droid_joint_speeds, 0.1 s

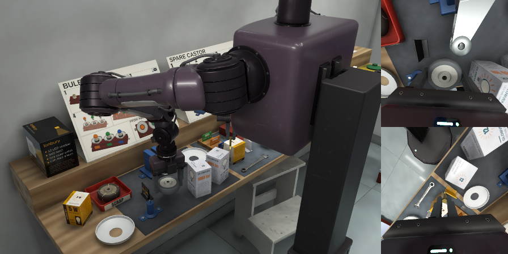R joints 100 46 -127 123 -62 -10 -149, 353 -190 155, 0 -1 -100, 75 66 0, 12. L joints 79 26 -117 97 -59 -14 -40, 397 95 60, 0 0 -100, -35 -94 0, 78. Torso joints 901. Base. Camera -343 743 810, 62 -63 -47, -72 -69 -1

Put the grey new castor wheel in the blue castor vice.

[0.00, -0.01, 0.00, -0.01, 0.00, 0.00, 0.00, 1.00, 0.12, -0.06, -0.01, 0.03, -0.04, 0.09, -0.40, 0.38, 0.000, 0.000, 0.000, 0.00]
